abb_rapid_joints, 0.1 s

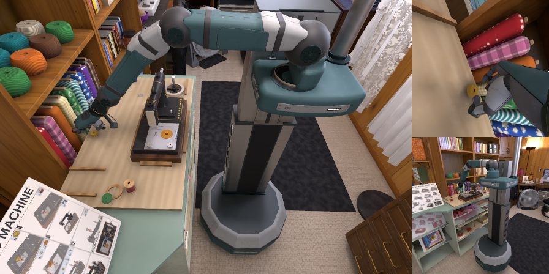R joints 93 79 60 -3 -29, 27 -731 906, -31 -15 -94, 34 -94 3, 24, tips 16 20 107, 17 74 108, 6 43 74. Torso joints 838. Base. Camera 662 -268 1606, -66 1 -75, -1 100 2
MoveAbsJ [93.1,79.4,60.0,-2.6,-29.2], vmax, fine, tool0;
g_MoveTo 23.8;
Set_thumb [16.5,19.8,106.5];
Set_index [16.6,73.7,107.8];
Set_middle [6.5,43.3,73.8];
Set_torso [837.5];
Set_base [0.0,0.0,0.0];

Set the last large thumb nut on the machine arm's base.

MoveAbsJ [93.0,80.0,60.3,-3.4,-29.1], vmax, fine, tool0;
g_MoveTo 23.9;
Set_thumb [16.4,19.6,106.5];
Set_index [16.6,73.7,107.7];
Set_middle [6.5,43.3,73.9];
